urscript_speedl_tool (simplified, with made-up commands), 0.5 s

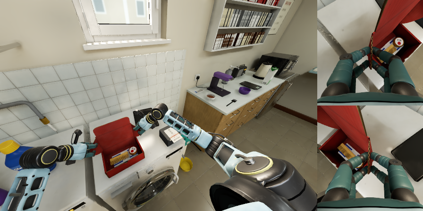R -128 510 428, -61 78 14, 29 6 95, 0, tips 19 -7 131, 19 7 130, -19 6 131, -19 -7 130. L -340 509 303, 17 78 60, 98 -6 -20, 0, tips 18 8 130, 19 -6 131, -19 -7 131, -19 6 131. Base. Camera 676, 0 61 80, 100 0 0

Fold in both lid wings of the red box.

right: speedl(in_tool([-0.020, -0.038, 0.007, -0.35, 0.31, 0.46]), a=5)
right: rq_move(255)
right: set_thumb([0.000, 0.000, 0.000])
right: set_index([0.000, 0.000, 0.000])
right: set_middle([0.000, 0.000, 0.000])
right: set_ring([0.000, 0.000, 0.000])
left: speedl(in_tool([-0.019, 0.039, 0.006, 0.35, 0.31, -0.45]), a=5)
left: rq_move(255)
left: set_thumb([0.000, 0.000, 0.000])
left: set_index([0.000, -0.002, 0.001])
left: set_middle([0.000, 0.000, 0.000])
left: set_ring([0.000, 0.000, 0.000])
set_base([0.000, 0.000, 0.000])
